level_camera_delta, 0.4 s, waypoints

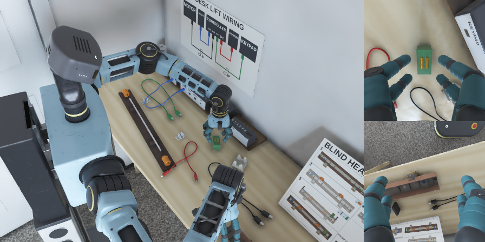R 112 949 496, 0 100 0, -37 0 93, 112, tips 19 -66 131, 19 66 131, -19 66 131, -19 -66 131. L 142 1083 953, 1 100 0, 100 -1 2, 42, tips 19 29 131, 19 -29 131, -19 -29 131, -19 29 131. Base. Camera 1142, 0 72 69, 100 0 0

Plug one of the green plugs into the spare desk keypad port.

R500500500i500500500m500500500r500500500 L500412500500500500501t500501500i500500500m500499500r500501500 B500500500
